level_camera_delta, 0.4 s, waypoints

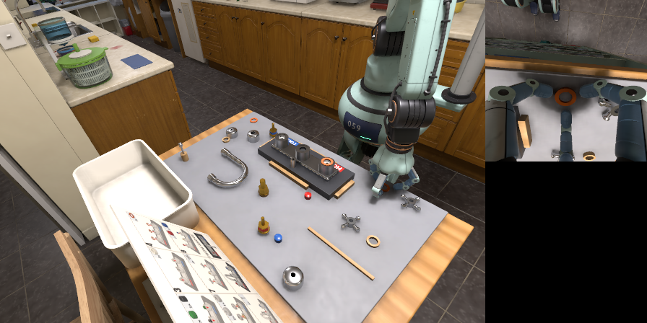R 334 598 511, 0 100 0, 25 0 -97, 44, tips 0 -30 132, 26 15 132, -26 15 132. Base. Camera 1472, -8 66 75, 99 12 0

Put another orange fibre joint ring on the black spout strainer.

R500504500500501500501t500500500i500500500m500500500 B500500500
